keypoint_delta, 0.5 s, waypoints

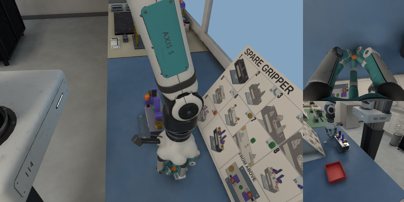R 62 522 330, 0 100 0, 83 0 56, 11, tips 0 -12 146, 12 -4 147, 9 12 147, -8 12 147, -12 -3 147. Camera 548, 0 64 77, 100 0 0

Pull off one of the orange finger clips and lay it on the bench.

R500511499509500507491500494t500505498i490505494m491490493r508490493l510504494
